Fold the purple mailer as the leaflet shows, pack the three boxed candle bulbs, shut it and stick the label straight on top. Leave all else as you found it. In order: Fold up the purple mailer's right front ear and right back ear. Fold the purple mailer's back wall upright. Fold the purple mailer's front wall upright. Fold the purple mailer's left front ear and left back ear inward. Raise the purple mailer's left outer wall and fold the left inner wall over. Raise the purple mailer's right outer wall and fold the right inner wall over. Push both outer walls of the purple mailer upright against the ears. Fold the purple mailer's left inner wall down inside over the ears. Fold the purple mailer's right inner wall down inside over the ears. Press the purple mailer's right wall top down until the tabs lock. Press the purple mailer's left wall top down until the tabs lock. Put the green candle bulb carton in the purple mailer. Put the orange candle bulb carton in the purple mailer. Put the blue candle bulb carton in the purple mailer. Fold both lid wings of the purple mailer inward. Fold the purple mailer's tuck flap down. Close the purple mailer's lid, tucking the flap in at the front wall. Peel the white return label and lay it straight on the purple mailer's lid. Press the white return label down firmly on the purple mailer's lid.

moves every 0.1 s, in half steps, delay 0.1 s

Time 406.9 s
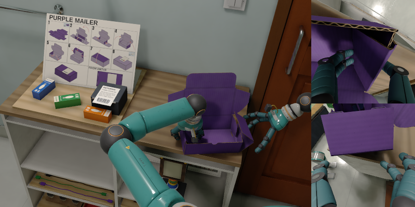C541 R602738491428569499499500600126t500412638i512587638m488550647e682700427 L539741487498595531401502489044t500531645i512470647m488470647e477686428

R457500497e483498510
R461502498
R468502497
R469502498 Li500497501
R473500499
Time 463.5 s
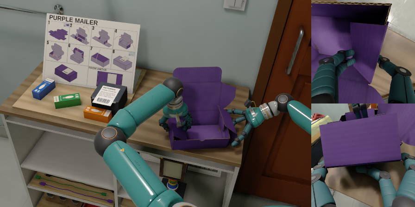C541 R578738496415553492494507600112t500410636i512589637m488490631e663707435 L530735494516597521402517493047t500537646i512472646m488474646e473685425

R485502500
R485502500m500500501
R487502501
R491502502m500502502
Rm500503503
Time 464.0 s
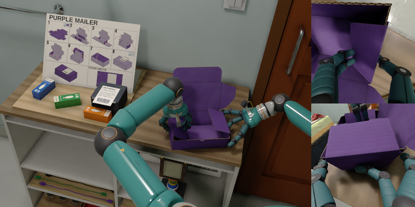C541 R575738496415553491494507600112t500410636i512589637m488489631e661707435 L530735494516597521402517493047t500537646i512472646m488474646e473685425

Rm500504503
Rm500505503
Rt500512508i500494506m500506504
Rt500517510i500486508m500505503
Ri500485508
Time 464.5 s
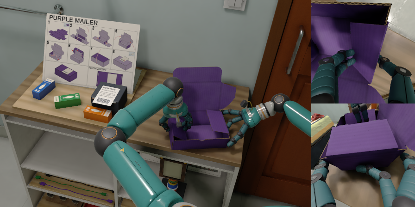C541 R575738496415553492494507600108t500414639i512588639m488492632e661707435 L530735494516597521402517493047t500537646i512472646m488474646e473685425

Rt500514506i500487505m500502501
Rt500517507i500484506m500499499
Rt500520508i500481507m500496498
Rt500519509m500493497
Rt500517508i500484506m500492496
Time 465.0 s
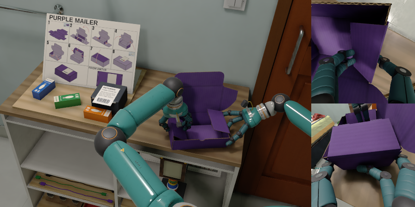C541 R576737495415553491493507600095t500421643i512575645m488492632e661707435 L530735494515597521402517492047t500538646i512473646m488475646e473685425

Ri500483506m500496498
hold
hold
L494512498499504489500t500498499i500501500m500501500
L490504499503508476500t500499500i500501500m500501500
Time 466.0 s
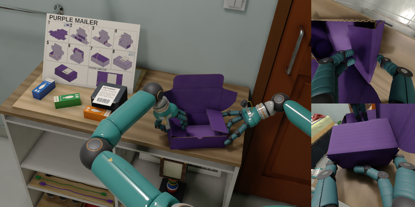C541 R575737496415552491493507600086t500425646i512571648m488486629e661707436 L528733493544587524411545501051t500541646i512471646m488474646e464689417

Rt500496495i500505497 L494496498507506473500t500494500i500503500m500503500
Rt500494494i500502498 L496498499i500504500
Rt500495497i500497501 L498498499502500494500t500494499
Rt500500502i500493504m500502501 L500500500501500498500t500494499i500504499m500503499
Rt500506506i500490506 Lt500494499i500504499m500503499
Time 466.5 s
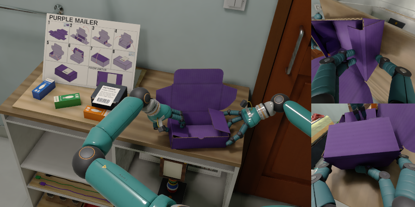C541 R575738496415553492494507600098t500417639i512576644m488489631e661707435 L528732493558578525419558506045t500537645i512474646m488477646e459693412

Rt500507505m500504502 Lm500503500
Rt500509505i500489505m500503502 Lt500497500i500502500m500501500
Rt500511506i500489504m500500501 Lt500498500i500500501m500499501
Rt500512506i500490502m500499499 L502500501
Rt500512506i500496500m500498499 Lt500498500
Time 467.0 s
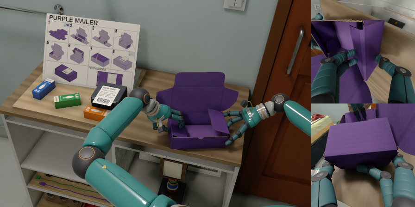C541 R575738496415553492494507600094t500420644i512571648m488492633e661707435 L527732493557578525419558507043t500537645i512476646m488479646e459693412

Ri500501498 Lt500499500i500499500
Lm500499500
hold
Rt500499498i500499501
Rt500495495i500497502 Lm500499500
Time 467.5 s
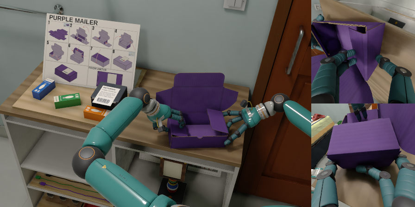C541 R575738496415552491494507600090t500425646i512574646m488491631e661707436 L527732493557578526419558507045t500538646i512475646m488477646e459693412

Rt500496495i500495503
Rt500493494i500493504
Rt500494496i500491504
Rt500497500i500491503
hold
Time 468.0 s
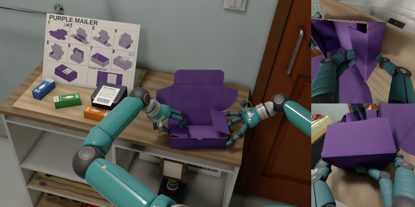C541 R575738496415553492494507600097t500416639i512570648m488490631e661707435 L527732493557578525419558507046t500538645i512475646m488477646e459693412

Lt500499500
Rt500515509i500508496
Ri500511494
Rt500515508i500511494
Rt500517507i500509494
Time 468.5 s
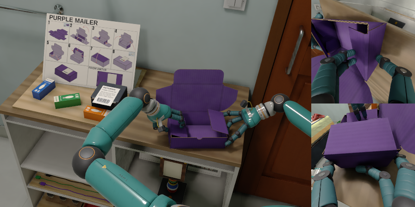C541 R575738496415553491494507600093t500422645i512575645m488490631e661707435 L527732493557578526419558507046t500539646i512475646m488477646e459693412

Rt500513505i500503498
Rt500507502i500496503
Rt500498497i500491505
Rt500491493
Rt500488492
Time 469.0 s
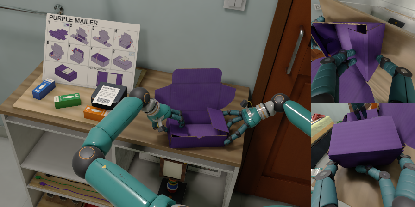C541 R575738496415553491494507600090t500427646i512580643m488490631e661707435 L527732493557578526419558507047t500540646i512474646m488477646e459692412

Rt500483490
Rt500488494i500496502
hold
Rt500511508i500497502
Rt500510508i500496502m500501501
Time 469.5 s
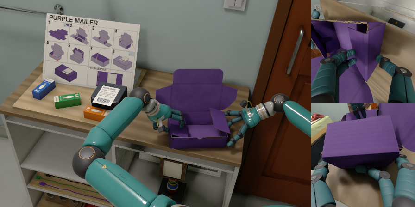C541 R575738496415553492494507600105t500410636i512574646m488490631e661707435 L528732493557578525419558507046t500539646i512474646m488477646e459693412

Rm500502501
Rt500504502
Rm500501500
Rm500499499
Rt500501501
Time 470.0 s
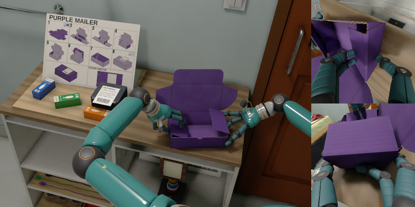C541 R575738496415553491494507600096t500419643i512573647m488491632e661707435 L527732493557578525419558507046t500539646i512474646m488477646e459693412

hold
hold
hold
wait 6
R525498501
R545496502e531490492
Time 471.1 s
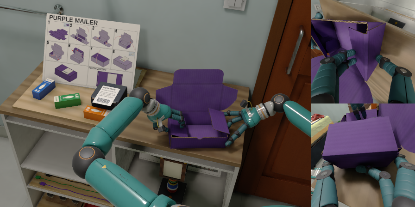C541 R575738496415553491494507600097t500417643i512573647m488490631e661707435 L527732493557578525419558507046t500539646i512474646m488477646e459693412

R537496502e527488493 Le502494499
R513498499t500502501e509496496
Re501502498
Li500493500m500491500
R502500501500502500500t500508502i500492499m500524513 Li500500501m500499500
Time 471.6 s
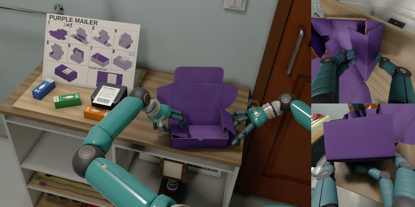C541 R581737496415553492494507600093t500420644i512570648m488490631e665706434 L528732493558578525419558507045t500538646i512474646m488477646e459692412

R506500500500506500500t500511501i500501499m500578516 Li500501500m500501500
R513500499500510500500t500502498i500511496m500582512
R516498500500514500500t500492493i500520492m500570498
R515498500500514500500t500488493i500517492m500538490
R509498498t500491497i500508496
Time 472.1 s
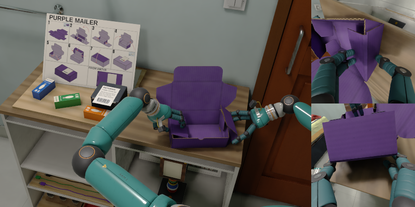C541 R584737496415553497501507600126t500424643i512578644m488566648e670706432 L528732493558578525419558507046t500538646i512473647m488476646e459692412

Rt500496500i500501499 Lt500499500
Rt500500501
Rt500499500i500498501
Rt500500499
hold
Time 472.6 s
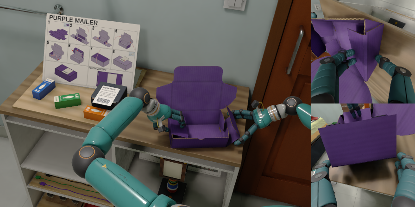C541 R585737496415553500504507600126t500415639i512584641m488584641e672706431 L528732493558578525419558507046t500538646i512473647m488476646e459692412

hold
R501500498
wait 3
Rm500487506
Rm500484507
Rm500477508
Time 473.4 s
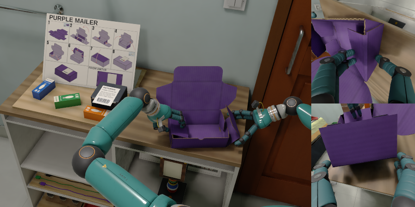C541 R585737496415553500504507600126t500415639i512584641m488579644e673706431 L528732493558578525419558507046t500538646i512473647m488476646e459692412

Rm500477507
Rm500477505
Rm500476503
Rm500476501
Rm500476500
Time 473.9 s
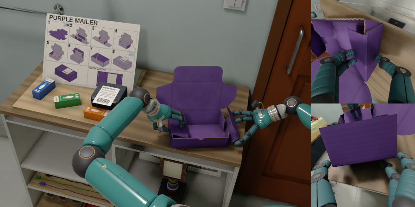C541 R585737496415553500504507600126t500415639i512584641m488546652e673706431 L528732493558578525419558507046t500538646i512473647m488476646e459692412

Rm500477498
Rm500477496
Rm500478495
Rm500478493
Rm500496498
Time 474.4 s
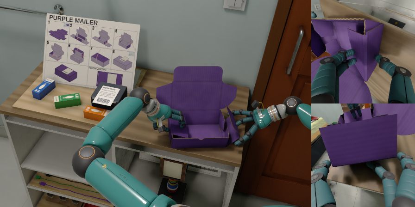C541 R585737496415553500504507600116t500415639i512584641m488512649e673706431 L528732493558578525419558507046t500538646i512473647m488476646e459692412

Rm500488494
Rm500491494
Rm500489493
Rm500493494
Rm500495494
